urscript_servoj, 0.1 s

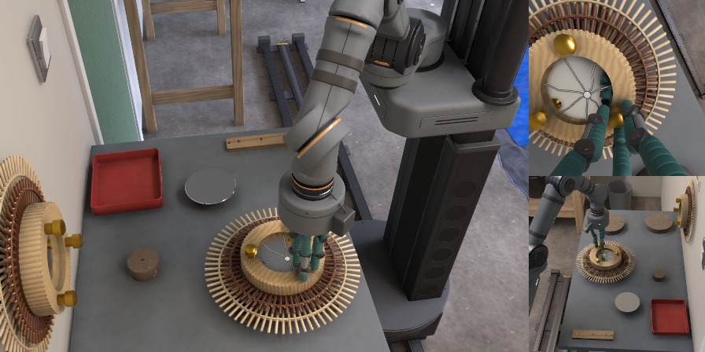R joints -51 -4 37 101 -13 49 -59, 378 436 99, 0 0 -100, -98 -19 0, 20. Torso joints 779. Camera 544 1011 886, -12 -71 -69, -99 16 0
servoj([-0.8927, -0.0665, 0.6495, 1.7580, -0.2232, 0.8582, -1.0244])
rq_move(216)
set_torso([0.779])

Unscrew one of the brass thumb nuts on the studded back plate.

servoj([-0.8165, -0.1762, 0.6534, 1.7498, -0.2280, 0.8633, -1.5221])
rq_move(231)
